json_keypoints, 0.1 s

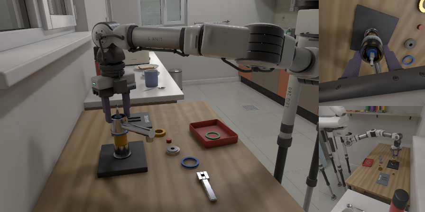R 845 -180 149, 0 1 -100, -98 -20 0, 48. Base. Camera 1010 450 413, -40 -85 -35, -89 44 -5
{"arm": {"points": [845.0, -180.2, 269.2, 878.6, -172.8, 149.3, 811.7, -186.2, 149.1]}, "base": [0.0, 0.0, 0.000]}

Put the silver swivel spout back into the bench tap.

{"arm": {"points": [846.0, -180.6, 248.7, 873.9, -173.7, 128.6, 816.6, -185.3, 128.8]}, "base": [-0.2, -0.2, 0.000]}
